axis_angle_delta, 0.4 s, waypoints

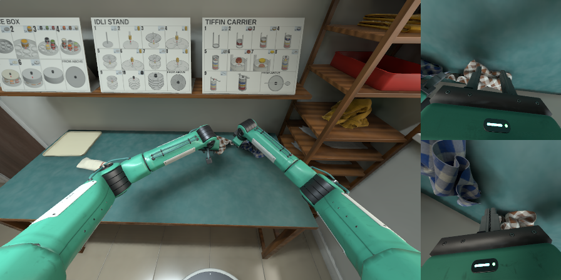R 792 -162 841, 42 7 -90, -70 66 -28, 2. L 704 7 869, 43 -5 -90, 10 100 -1, 43. Base. Head 0 42. Camera 141 -1 1464, 74 0 -67, 0 -100 0

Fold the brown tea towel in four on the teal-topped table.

right position: 0.0 0.0 0.0; gripper: 0.0
left position: 0.7 -1.3 -0.6; rotation: -0.43 0.05 0.90 1.1
base: 0.0 0.0 0.0
